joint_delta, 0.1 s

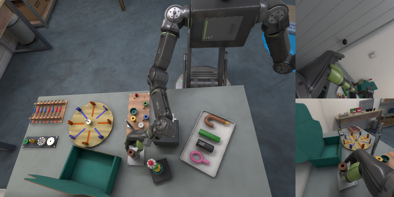R joints 66 16 -34 54 -17 -101 133, 686 -384 104, 62 -31 -72, -44 -90 1, 14, tips 15 26 125, 15 66 126, 7 45 63, -10 42 56, -22 41 51. L joints 17 26 56 128 85 -89 76, 380 366 286, 48 -87 8, -88 -47 12, 96, tips 15 12 123, 21 -106 124, 4 -106 125, -13 -107 122, -28 -104 102. Torso joints 270. Base. Camera 798 -166 878, -43 -20 -88, -12 98 -17

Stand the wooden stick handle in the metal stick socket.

R495499500497498506505486t501510498i501491498m500500500r500500500l501499501
